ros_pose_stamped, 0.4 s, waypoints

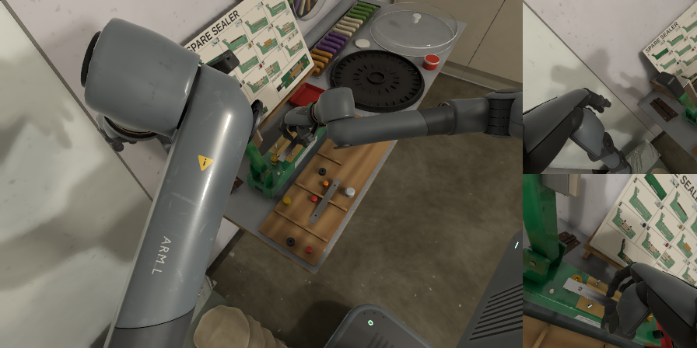R 619 -206 959, 0 0 -100, 100 -7 0, 5, tips 17 30 108, 25 58 109, 6 45 63, -14 42 57. L 584 167 1312, 0 0 -100, -100 0 0, 96, tips 17 13 122, 29 -106 123, 6 -107 125, -18 -107 121. Base. Camera 268 260 1660, 41 -37 -83, -74 -67 -7
right_pose: {position: {x: 0.6193, y: -0.2063, z: 0.9593}, orientation: {x: 0.730, y: 0.683, z: 0.000, w: 0.000}}
right_gripper: {position: 0.0049}
right_thumb: {thumb_x: 0.0172, thumb_y: 0.0301, thumb_z: 0.1079}
right_index: {index_x: 0.0249, index_y: 0.0581, index_z: 0.1093}
right_middle: {middle_x: 0.0056, middle_y: 0.0449, middle_z: 0.0631}
right_ring: {ring_x: -0.0135, ring_y: 0.0423, ring_z: 0.0567}
left_pose: {position: {x: 0.5836, y: 0.1668, z: 1.3119}, orientation: {x: -0.708, y: 0.707, z: -0.001, w: 0.000}}
left_gripper: {position: 0.0960}
left_thumb: {thumb_x: 0.0169, thumb_y: 0.0127, thumb_z: 0.1220}
left_index: {index_x: 0.0291, index_y: -0.1060, index_z: 0.1235}
left_middle: {middle_x: 0.0056, middle_y: -0.1069, middle_z: 0.1246}
left_ring: {ring_x: -0.0180, ring_y: -0.1070, ring_z: 0.1210}
base: {forward: 0.0000, left: 0.0000, turn_left: 0.000}

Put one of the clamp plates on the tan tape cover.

right_pose: {position: {x: 0.6767, y: -0.2364, z: 0.9468}, orientation: {x: 0.735, y: 0.679, z: -0.002, w: 0.005}}
right_gripper: {position: 0.0000}
right_thumb: {thumb_x: 0.0184, thumb_y: 0.0363, thumb_z: 0.1055}
right_index: {index_x: 0.0249, index_y: 0.0516, index_z: 0.1058}
right_middle: {middle_x: 0.0056, middle_y: 0.0450, middle_z: 0.0631}
right_ring: {ring_x: -0.0134, ring_y: 0.0423, ring_z: 0.0566}
left_pose: {position: {x: 0.5834, y: 0.1669, z: 1.3120}, orientation: {x: -0.708, y: 0.707, z: -0.001, w: 0.000}}
base: {forward: 0.0000, left: -0.0001, turn_left: 0.000}
